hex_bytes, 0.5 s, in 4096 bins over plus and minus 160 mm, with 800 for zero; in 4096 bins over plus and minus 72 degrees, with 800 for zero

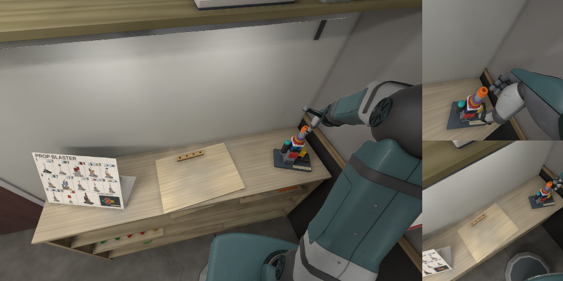R 430 585 541, -14 98 13, 65 0 76, 52, tips 15 13 124, 22 80 125, 4 80 125. Base. Head 11 51. Camera 927, 0 78 63, 100 0 0

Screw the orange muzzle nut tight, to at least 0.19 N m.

7E778C7CD80080080074D800800800800800800800800800800800800800800
